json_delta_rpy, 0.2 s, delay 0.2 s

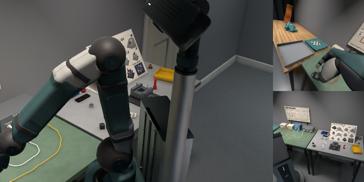R 495 58 217, 15 37 -91, 90 -43 -3, 8, tips 15 30 124, 16 63 125, 6 43 74. Base. Camera 260 847 1017, -25 -84 -49, -96 26 6

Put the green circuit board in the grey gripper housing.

{"base": {"forward": 22.2, "left": -1.0, "turn_left": -5.3}}
